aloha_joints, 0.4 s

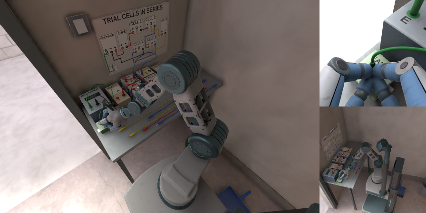R joints 75 -95 27 125 -24 -17 107, 518 133 60, 50 59 -63, 27 -80 -54, 2, tips 0 -13 156, 13 0 156, 0 8 153, -8 0 154. Torso joints 526. Base. Head -34 50. Camera 3 120 694, 53 -36 -77, -56 -83 0
[1.306, -1.663, 0.470, 2.178, -0.411, -0.299, 1.870, 0.01, 0.000, -0.013, 0.156, 0.013, 0.000, 0.156, 0.000, 0.008, 0.153, -0.008, 0.000, 0.154, 0.526, 0.000, 0.000, 0.000, -0.592, 0.873]

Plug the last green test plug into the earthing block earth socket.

[1.308, -1.657, 0.486, 2.186, -0.409, -0.295, 1.859, 0.00, 0.000, 0.021, 0.128, -0.034, 0.000, 0.108, 0.000, -0.033, 0.110, 0.034, 0.000, 0.110, 0.526, 0.000, 0.000, 0.000, -0.592, 0.873]
